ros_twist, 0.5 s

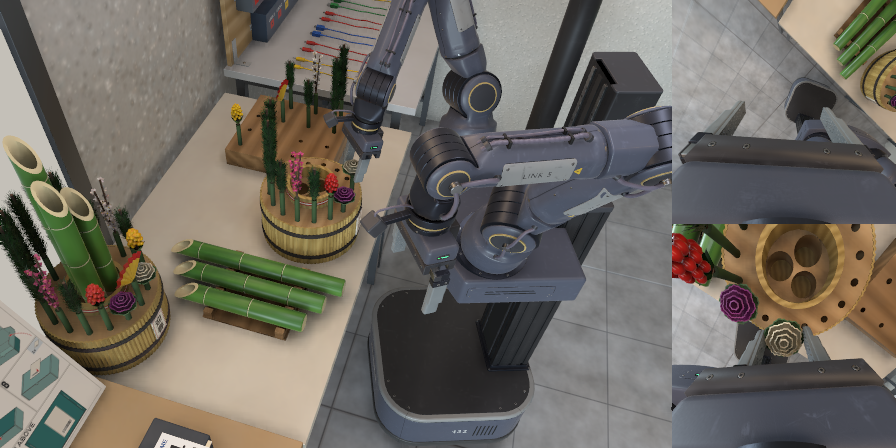R 340 -87 197, 16 6 -99, 34 -94 0, 52. L 296 404 432, 3 1 -100, 26 -97 0, 110. Base. Camera 465 936 1142, -6 -67 -74, -100 5 3

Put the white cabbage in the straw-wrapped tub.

right_twist: {linear: {x: 0.000, y: 0.002, z: -0.032}, angular: {x: 0.00, y: 0.00, z: 0.00}}
right_gripper: {position: 0.062}
left_twist: {linear: {x: 0.001, y: 0.000, z: 0.000}, angular: {x: 0.00, y: 0.00, z: 0.00}}
left_gripper: {position: 0.110}
cmd_vel: {linear: {x: 0.000, y: 0.000}, angular: {z: 0.000}}
